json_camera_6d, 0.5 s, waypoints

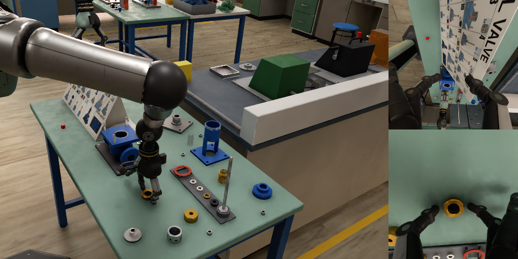R -146 199 1152, -8 85 52, -55 -47 69, 55, tips 0 -37 144, 23 103 129, 0 35 146, -23 103 129. L -394 -304 1413, 8 95 31, 83 -24 51, 47, tips 0 33 145, 23 -103 129, 0 -32 147, -23 -103 129. Base. Camera 778, 7 -86 -50
{"right": {"position": [-0.146, 0.199, 1.152], "rotation": [-0.832, 0.230, -0.505, -0.549, -0.471, 0.691], "gripper": 0.055, "thumb": [0.000, -0.037, 0.144], "index": [0.023, 0.103, 0.129], "middle": [0.000, 0.035, 0.146], "ring": [-0.023, 0.103, 0.129]}, "left": {"position": [-0.394, -0.304, 1.413], "rotation": [-0.558, -0.216, 0.801, 0.826, -0.235, 0.512], "gripper": 0.047, "thumb": [0.000, 0.033, 0.145], "index": [0.023, -0.103, 0.129], "middle": [0.000, -0.032, 0.147], "ring": [-0.023, -0.103, 0.129]}, "base": [0.000, 0.000, 0.000]}

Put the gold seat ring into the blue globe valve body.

{"right": {"position": [-0.146, 0.197, 1.150], "rotation": [-0.827, 0.233, -0.512, -0.557, -0.471, 0.685], "gripper": 0.043, "thumb": [0.000, -0.031, 0.145], "index": [0.023, 0.103, 0.129], "middle": [0.000, 0.029, 0.146], "ring": [-0.023, 0.103, 0.129]}, "left": {"position": [-0.393, -0.303, 1.413], "rotation": [-0.558, -0.216, 0.801, 0.826, -0.235, 0.512], "gripper": 0.048, "thumb": [0.000, 0.033, 0.145], "index": [0.023, -0.102, 0.129], "middle": [0.000, -0.032, 0.146], "ring": [-0.023, -0.102, 0.129]}, "base": [0.000, 0.000, 0.000]}
